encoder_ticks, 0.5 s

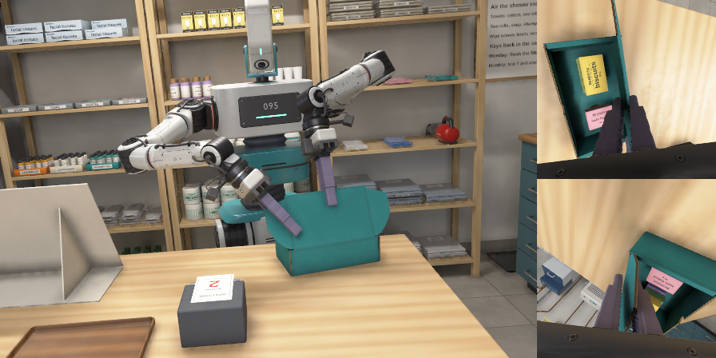R joints 72 40 -71 86 90 -56 -58, 610 -89 107, 34 58 -74, -91 2 -40, 13. L joints 112 9 -112 81 92 -67 -20, 587 14 157, 40 -1 -91, 91 -2 40, 10. Torso joints 400. Base. Camera 1659 -410 497, -94 24 -23, 26 96 -7
2868,2505,1238,3023,3068,1415,1392,13,3327,2154,769,2969,3100,1289,1822,10,400,0,0,2048

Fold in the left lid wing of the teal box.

2870,2590,1277,3063,3121,1372,1347,13,3328,2156,767,2974,3096,1292,1827,9,400,0,0,2048
